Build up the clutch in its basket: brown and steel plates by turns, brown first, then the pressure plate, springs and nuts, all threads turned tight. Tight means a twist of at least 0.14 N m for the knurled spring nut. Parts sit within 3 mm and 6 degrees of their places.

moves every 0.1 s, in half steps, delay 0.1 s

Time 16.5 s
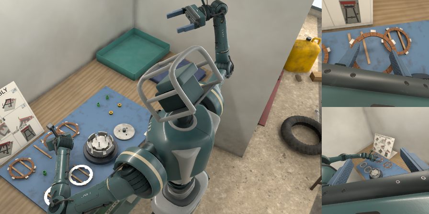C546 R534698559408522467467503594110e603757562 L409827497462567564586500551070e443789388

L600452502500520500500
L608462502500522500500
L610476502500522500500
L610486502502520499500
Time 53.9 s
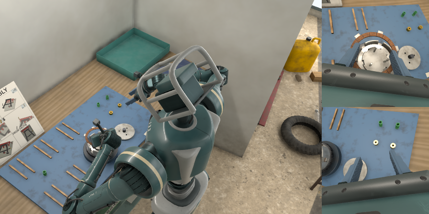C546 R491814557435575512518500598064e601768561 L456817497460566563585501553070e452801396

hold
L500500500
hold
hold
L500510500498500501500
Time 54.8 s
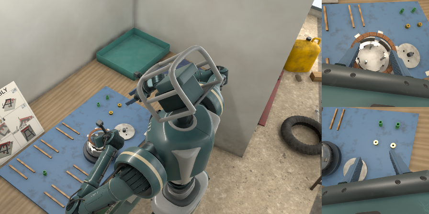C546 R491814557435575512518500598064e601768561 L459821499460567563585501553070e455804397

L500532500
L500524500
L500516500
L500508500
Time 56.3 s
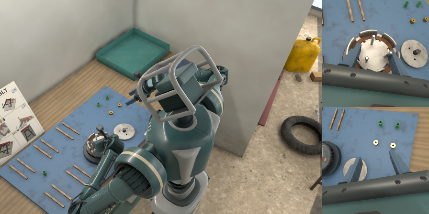C546 R491814557435575512518500598064e601767561 L459829498460567563585501553063e457805395

L500420500
L502410503
L522438526
L545482552499502498500e520512576
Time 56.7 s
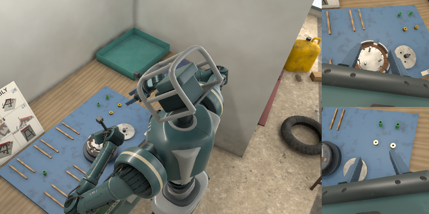C546 R491814557435575512518500598064e601767561 L460812499460566563585501553063e453802400

L559522569e538522578
L564544573499502498500e545522571
L564558573499502498500e547518562
L560562568499504498500e549516554
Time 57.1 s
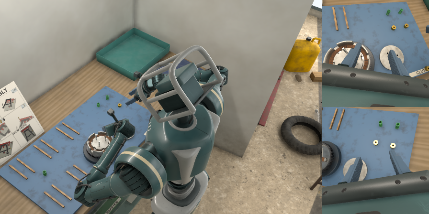C546 R491814557435575512518500598064e601768561 L472818513462568563586501551063e459805415

L554560562
L549554554499502498500
L537542540
L526530528501502497500
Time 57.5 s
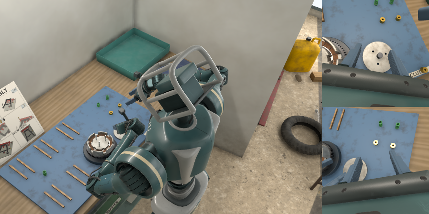C546 R491814557435575512518500598064e601767561 L483830526463569563587501550063e469808426

L512516514
hold
L500502500
hold
L500502500500500500469
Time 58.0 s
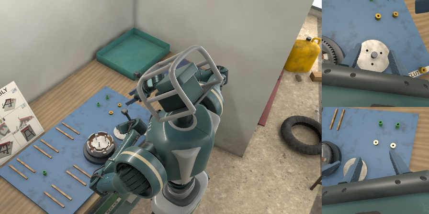C546 R491814557435575512518500598064e601767561 L485833528464569563587500550063e472808428

L503508501
L503518501500498500500
L504522502
L502522503500498500500
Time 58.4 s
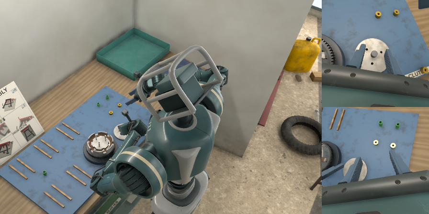C546 R491814557435575512518500598064e601767561 L486835528464569563586500550040e473809428

L501522502
L503522501
L502524499
L500524500
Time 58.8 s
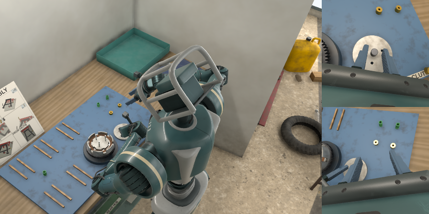C546 R491814557435575512518500598064e601767561 L486840529463569563586500551032e474809428

L498522501
L500520500
L500512500
L500506500
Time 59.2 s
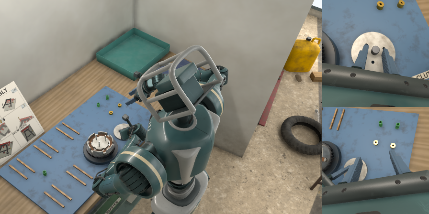C546 R491814557435575512518500598064e601767561 L486845529463569563586500551032e475810427

hold
hold
L500500500500500500478
hold
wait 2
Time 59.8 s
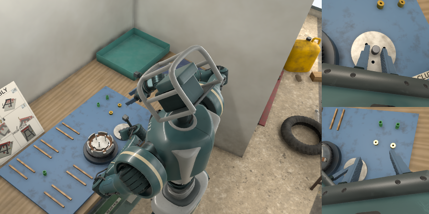C546 R491814557435575512518500598064e601767561 L486845529463569563586500551022e475810427

hold
hold
L500500500500498500492
hold
hold
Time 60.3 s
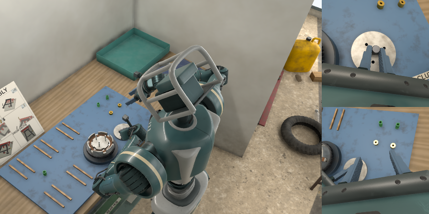C546 R491814557435575512518500598064e601767561 L486845529463569562586500551017e475810427

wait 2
L500480500500506500500
L501458497500514500500
L497436488500520500500
L496426476500524500500
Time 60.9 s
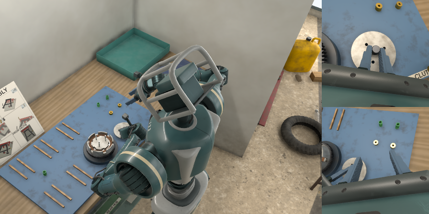C546 R491814557435575512518500598064e601767561 L486841529466569564588500547017e473809427

L490420463501528502500e443478466
L486420454501530502500e439474457
L483424446500532500500e434468448
L481434440500534500500
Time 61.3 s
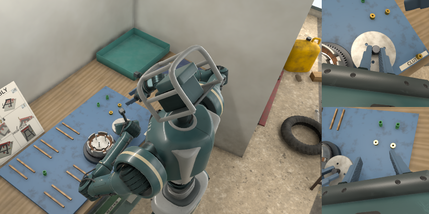C546 R491814557435575511518500598064e601767561 L485825522479569569596500529017e461805420

L477450431500532500500
L474462423500530500500
L474480423500528500500
L478492432502524499500
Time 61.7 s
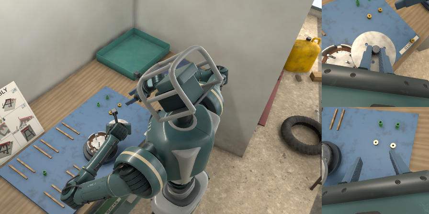C546 R491814557435575511518500598064e601767561 L480814508495569572600500507017e448796406

L482500449502518499500
L487502463500512500500
L494500480
hold
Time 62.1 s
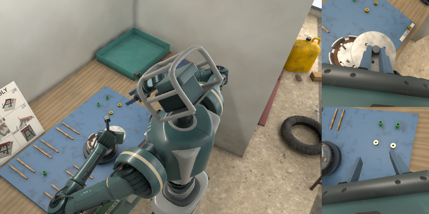C546 R491814557435575512518500598064e601767561 L477813497505568573600499493017e442789390

L500500500
hold
hold
hold
L482502502
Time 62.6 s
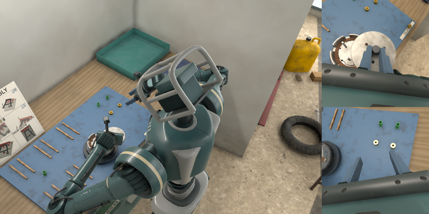C546 R491814557435575512518500598064e601767561 L476813495506569572600499492017e442788389

L465504505e497492488
L455504504501500502500
L456502503499502503500
L459502504
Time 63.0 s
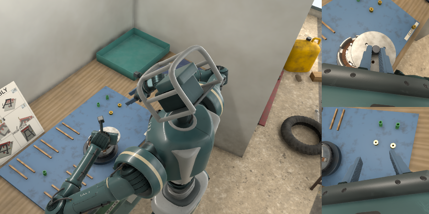C546 R491814557435575512518500598064e601767561 L470814496506569572600500492017e441787387

L465504505
L471504503
L475502502
L482506502
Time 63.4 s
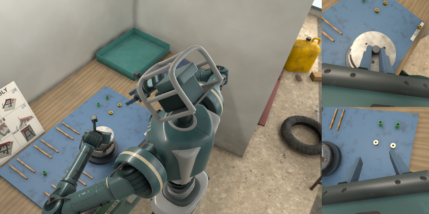C546 R491814557435575512518500598064e601767561 L463814497506569572600500491017e440784386

L491510501
L497512499
L499510498e497494499
L500508500e494490502
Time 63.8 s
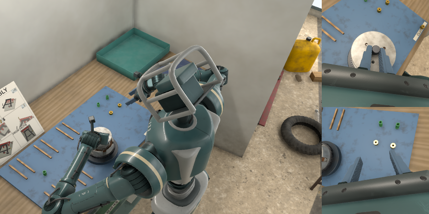C546 R491814557435575512518500598064e601767561 L460816497506569572600500491017e440783385

L500508500e494490502
L500508500
L502508499
hold
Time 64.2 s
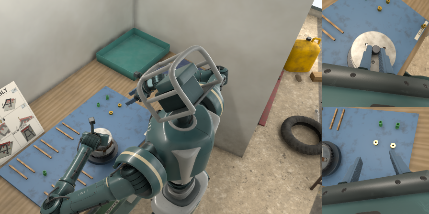C546 R491814557435575512518500598064e601768561 L460818497506569572600500491017e439782385

hold
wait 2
L500512500
L500524500e500500500
L500530500e498496501
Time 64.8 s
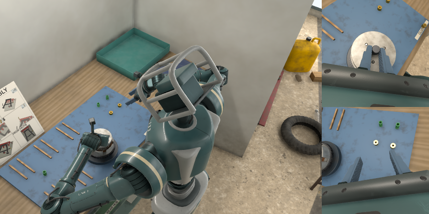C546 R491814557435575512518500598064e601768561 L460820497506569572600500491017e439782385

L499528498e497494502
L501524497e498494504
L499520498e498496501
L500514500e498494504
